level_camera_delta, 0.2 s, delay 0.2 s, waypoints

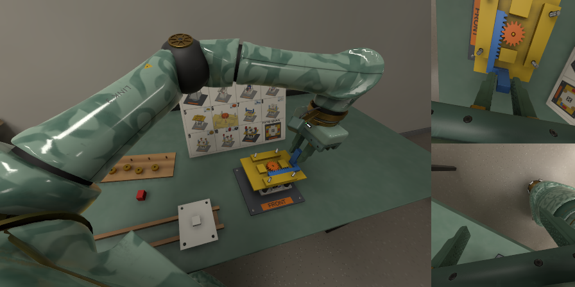R 438 248 -9, 0 100 1, -52 1 -85, 110. L 232 310 262, 0 100 0, -24 0 97, 26. Base. Head 29 46. Camera 445, 0 72 70, 100 0 0

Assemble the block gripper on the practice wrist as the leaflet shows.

R500499500500500499500 L501475500500500500500 B500500500 E500500
